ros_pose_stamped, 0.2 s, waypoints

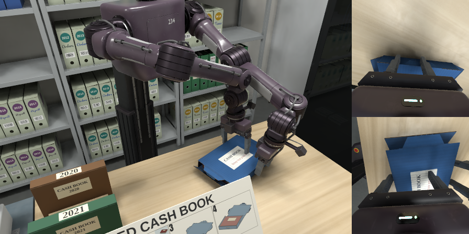R 445 53 48, 11 -1 -99, 99 -12 11, 96. L 577 24 33, -13 -1 -99, -6 -100 2, 55. Base. Camera 821 -669 693, -58 61 -54, 74 68 -3
right_pose: {position: {x: 0.4453, y: 0.0531, z: 0.0478}, orientation: {x: 0.747, y: 0.663, z: 0.037, w: 0.042}}
right_gripper: {position: 0.0962}
left_pose: {position: {x: 0.5774, y: 0.0239, z: 0.0333}, orientation: {x: 0.997, y: -0.032, z: -0.066, w: 0.006}}
left_gripper: {position: 0.0546}
base: {forward: 0.0000, left: 0.0000, turn_left: 0.000}

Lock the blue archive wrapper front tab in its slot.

right_pose: {position: {x: 0.4471, y: 0.0527, z: 0.0476}, orientation: {x: 0.747, y: 0.662, z: 0.040, w: 0.045}}
right_gripper: {position: 0.0956}
left_pose: {position: {x: 0.5741, y: 0.0232, z: 0.0318}, orientation: {x: 0.995, y: -0.067, z: -0.068, w: 0.000}}
base: {forward: 0.0002, left: 0.0000, turn_left: 0.000}
